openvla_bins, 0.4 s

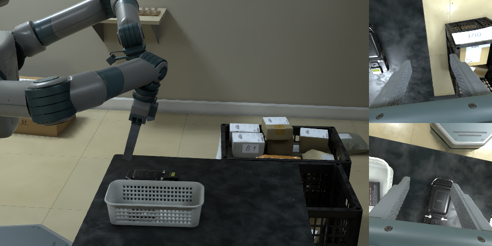R -159 75 1615, -27 87 41, 4 -41 91, 76. L -106 -36 1802, 23 90 37, 5 -39 92, 72. Camera 840, 1 -92 -40

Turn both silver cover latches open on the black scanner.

167 138 158 125 129 149 152 109 185 75 128 138 122 144
